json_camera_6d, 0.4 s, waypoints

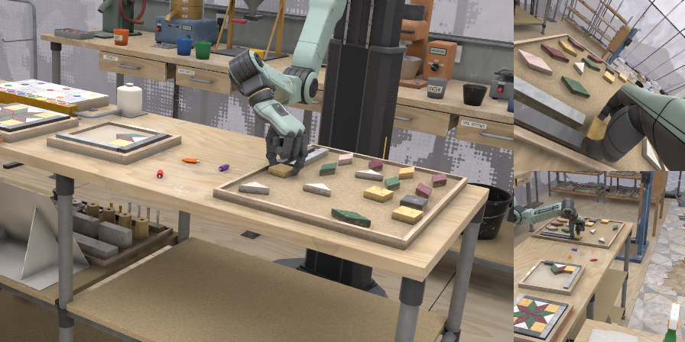R 70 -14 1698, -6 95 30, 80 22 -56, 27, tips 19 24 148, 20 88 150, 8 53 80, -13 49 71. Base. Camera 535, 8 -95 -31
{"arm": {"position": [0.070, -0.014, 1.698], "rotation": [0.596, -0.204, 0.777, 0.801, 0.221, -0.556], "gripper": 0.027, "thumb": [0.019, 0.024, 0.148], "index": [0.020, 0.088, 0.150], "middle": [0.008, 0.053, 0.080], "ring": [-0.013, 0.049, 0.071]}, "base": [0.000, 0.000, 0.000]}

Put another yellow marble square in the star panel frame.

{"arm": {"position": [0.058, -0.053, 1.695], "rotation": [0.682, -0.174, 0.710, 0.729, 0.242, -0.641], "gripper": 0.012, "thumb": [0.020, 0.045, 0.144], "index": [0.022, 0.068, 0.146], "middle": [0.008, 0.054, 0.077], "ring": [-0.013, 0.050, 0.068]}, "base": [0.000, 0.000, -0.001]}
